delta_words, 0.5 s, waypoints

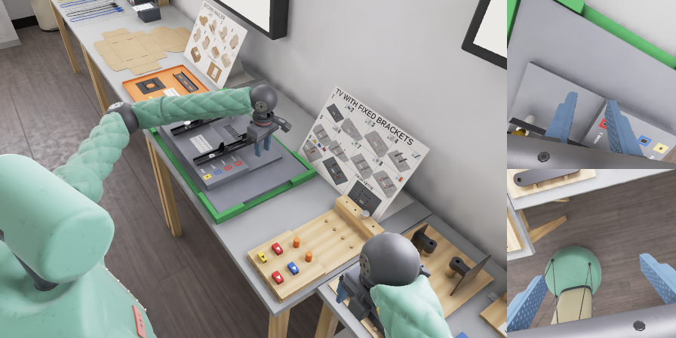R 211 729 335, 0 100 0, 54 0 -84, 110. L 31 887 1016, 0 100 0, -68 0 -73, 34. Camera 1019, 0 69 72, 100 0 0

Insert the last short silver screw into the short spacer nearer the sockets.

R right 1 down 1 near 1 tipaway 0 L right 161 near 117 ccw 28
